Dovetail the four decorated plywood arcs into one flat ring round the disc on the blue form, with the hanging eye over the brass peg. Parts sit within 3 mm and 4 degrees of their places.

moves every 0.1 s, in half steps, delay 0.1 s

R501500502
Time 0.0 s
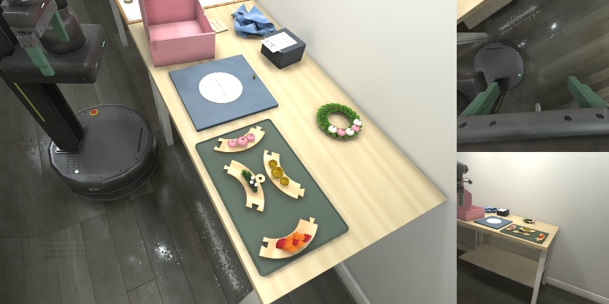C556 R407608387500600500505500400110e370512463

B500498502
R499498503 B501492506
B503484511
B505475517
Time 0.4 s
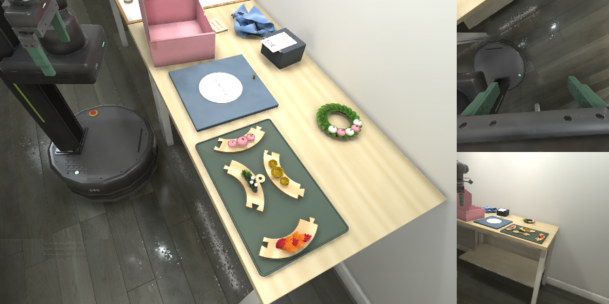C556 R408608386500600500506500400110e370512462

B507468523
B508461528
B510455532
B511449537
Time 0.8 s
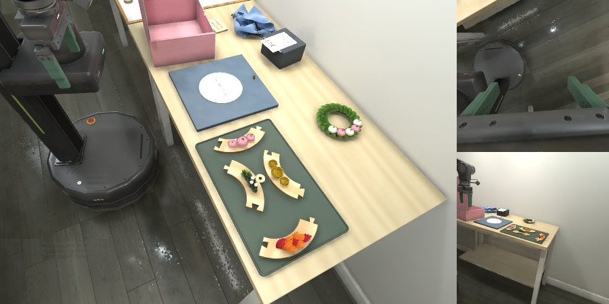C556 R419608376500600500513500401110e374512451

B512444541
B513440544
B515436546
B515433548
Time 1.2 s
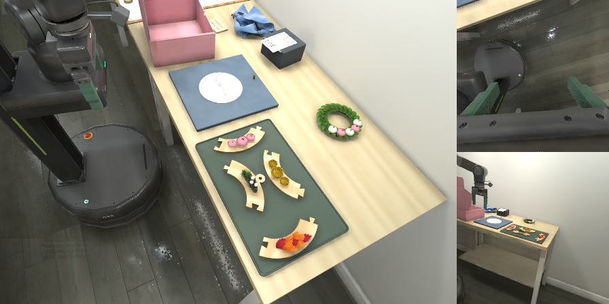C556 R441608360500600500528500404110e388512425

B515432549
B516432549
B516432549
B515433549
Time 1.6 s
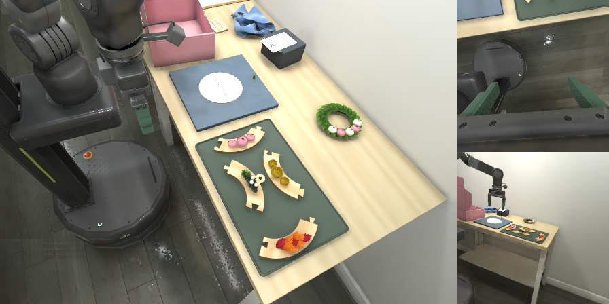C556 R464608348500600500540500408110e400512409

B515435547
B514438545
B513442542
B511447538
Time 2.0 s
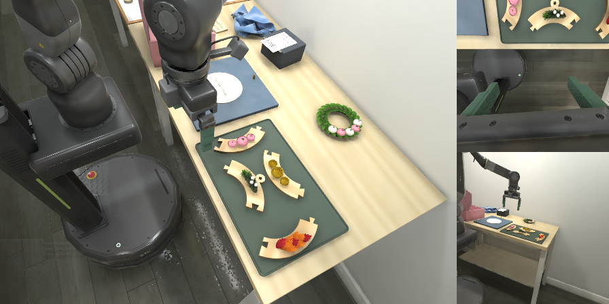C556 R490608339500600500553500415110e418512389

B510453534
B509459530
B507465525
B505473520
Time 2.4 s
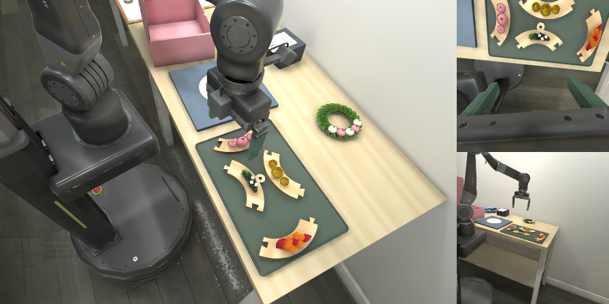C556 R508608335500600500561500421110e433512377

B504481514
B502489508
hold
hold
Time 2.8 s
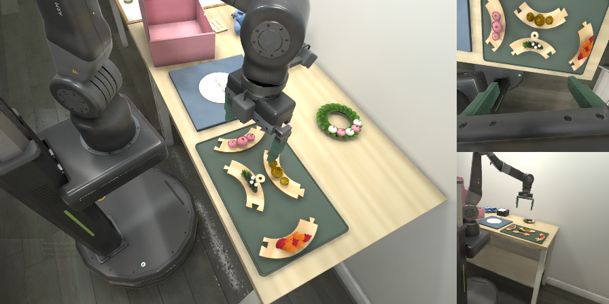C556 R515608333500600500564500423110e439512372

hold
hold
R504516499500496500460
R508534501500490500460
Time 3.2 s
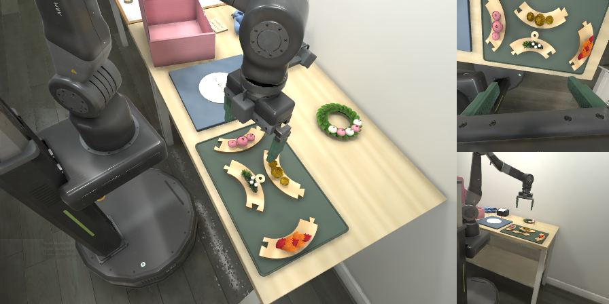C556 R515608333500600500564500423110e440512372

R512554502500472500460
R516566501500454500500
R516570501500444500460
R516570501500440500480
